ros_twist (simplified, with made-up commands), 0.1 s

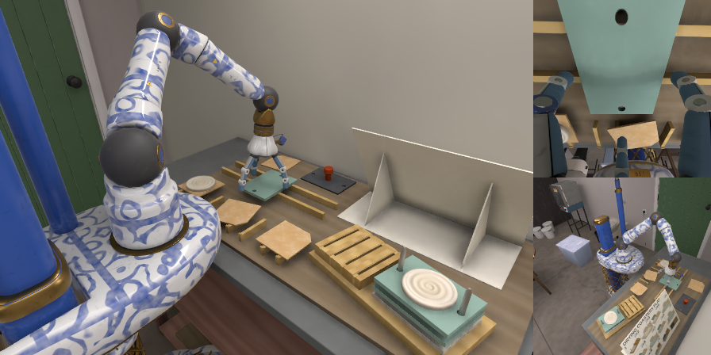R 465 92 846, -15 -1 -99, -47 -88 8, 142, tips 0 -79 146, 69 40 147, -69 40 146. Base. Camera -169 -596 1360, 61 64 -47, 71 -71 -4

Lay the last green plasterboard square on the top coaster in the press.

twist: {linear: {x: 0.004, y: 0.006, z: -0.042}, angular: {x: 0.01, y: 0.04, z: -0.01}}
gripper: {position: 0.142}
thumb: {thumb_x: 0.000, thumb_y: 0.000, thumb_z: 0.000}
index: {index_x: 0.000, index_y: 0.000, index_z: 0.000}
middle: {middle_x: 0.000, middle_y: 0.000, middle_z: 0.000}
cmd_vel: {linear: {x: 0.000, y: 0.000}, angular: {z: 0.00}}
